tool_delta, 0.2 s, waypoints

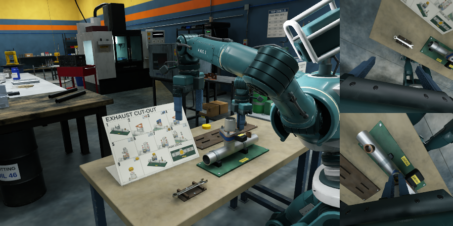R 322 399 1088, -1 100 0, 23 0 -97, 12. L 56 218 751, 0 100 0, 60 0 80, 110. Base. Camera 554, -1 28 96, 100 4 0

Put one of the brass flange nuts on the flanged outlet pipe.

R500501501500500553498 L500500500 B500500500
